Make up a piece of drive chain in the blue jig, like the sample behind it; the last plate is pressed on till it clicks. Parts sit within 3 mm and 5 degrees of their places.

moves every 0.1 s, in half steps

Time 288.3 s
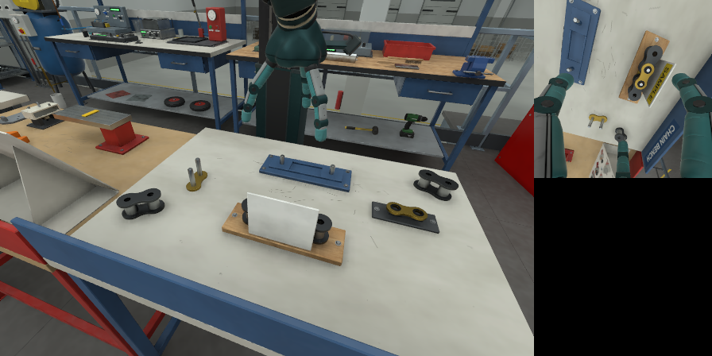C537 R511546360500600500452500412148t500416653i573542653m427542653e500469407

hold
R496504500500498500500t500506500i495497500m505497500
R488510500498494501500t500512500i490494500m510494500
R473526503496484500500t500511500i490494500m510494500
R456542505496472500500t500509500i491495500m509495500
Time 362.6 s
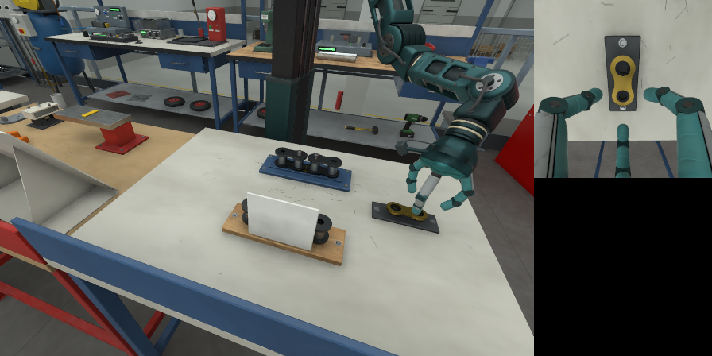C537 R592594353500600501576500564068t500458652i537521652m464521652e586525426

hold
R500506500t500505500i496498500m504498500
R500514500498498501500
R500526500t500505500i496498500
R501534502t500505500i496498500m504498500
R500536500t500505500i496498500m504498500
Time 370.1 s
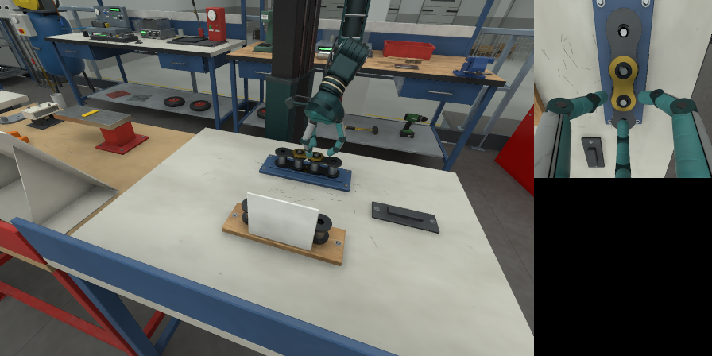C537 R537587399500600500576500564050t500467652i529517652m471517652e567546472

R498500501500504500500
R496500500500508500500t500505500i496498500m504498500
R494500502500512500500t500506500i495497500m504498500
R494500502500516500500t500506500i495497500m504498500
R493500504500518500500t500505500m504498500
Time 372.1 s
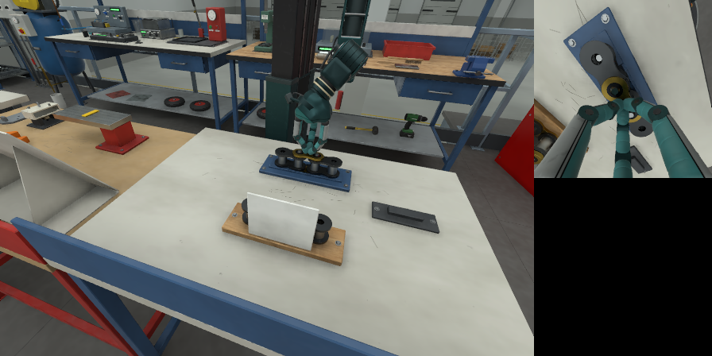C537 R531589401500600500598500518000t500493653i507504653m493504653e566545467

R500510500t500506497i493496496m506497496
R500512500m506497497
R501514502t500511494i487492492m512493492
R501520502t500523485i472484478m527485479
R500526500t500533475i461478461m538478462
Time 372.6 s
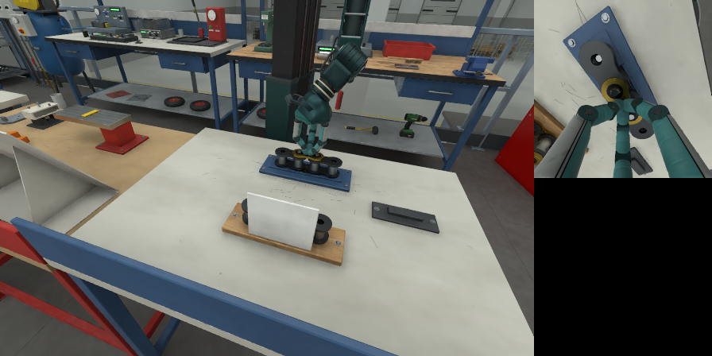C537 R531589401500600499598501519000t500495652i506504652m494503652e566545467

R500528500t500534474i461477460m538478461
R503530501t500533474
hold
hold
R502514499503500498500t500532476i463478462m536479463
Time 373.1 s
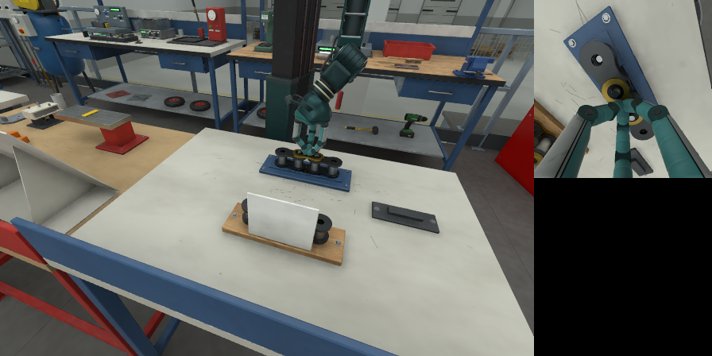C537 R530590401499600499598501519000t500495652i506503652m494503652e566545467

R500498500t500510495i480489486m519489486
R500486500t500465508i524514507m475514507
R500472500t500428503i558533505m438536503
R501450502t500427499i565537500m438536502
R499432503t500453493i548528494m453527494
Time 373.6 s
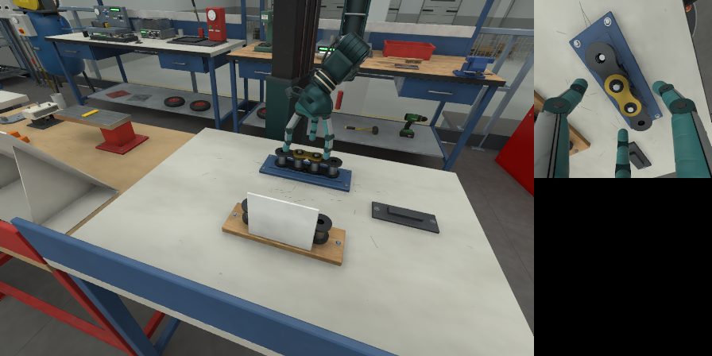C537 R531582401500600500598500519124t500426656i559534658m440534658e565545465

R498430501t500482494
R499442498
R501460497
R502474499
hold
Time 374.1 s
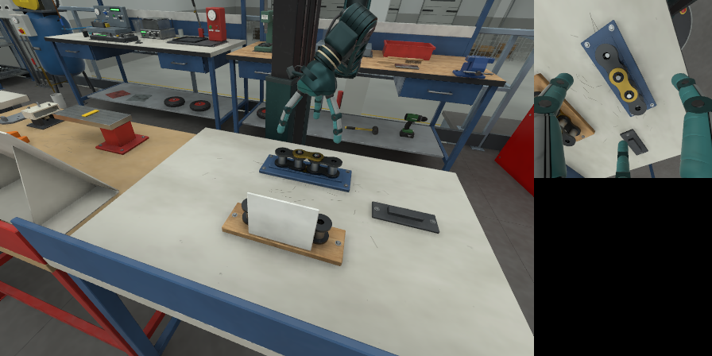C537 R530571401500600500598500518148t500415652i572542653m428542653e564544461

R501496502
hold
hold
hold
hold
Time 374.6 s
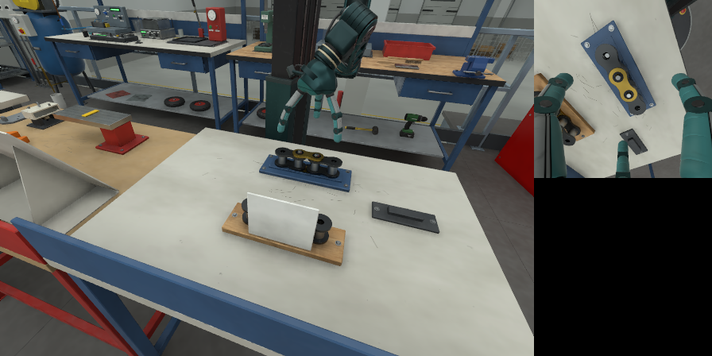C537 R531571401500600500598500519148t500415652i572542653m428542653e564544461

hold
hold
hold
hold
hold
hold
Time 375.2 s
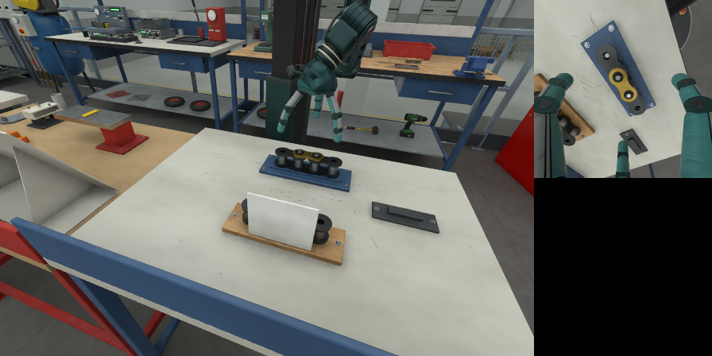C537 R531571401500600500598500519148t500415652i572542653m428542653e564544461

hold
hold
hold
hold
hold
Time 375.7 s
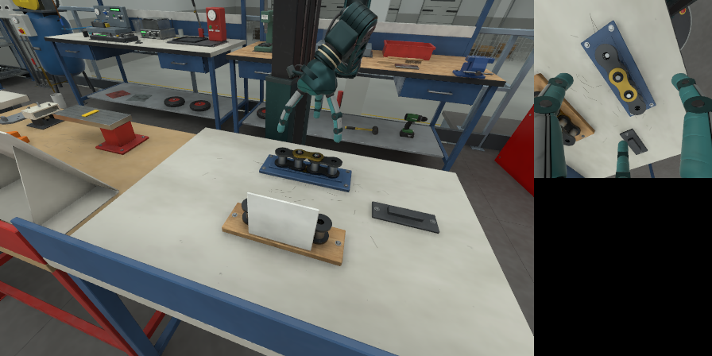C537 R531571401500600500598500519148t500415652i572542653m428542653e564544461

done
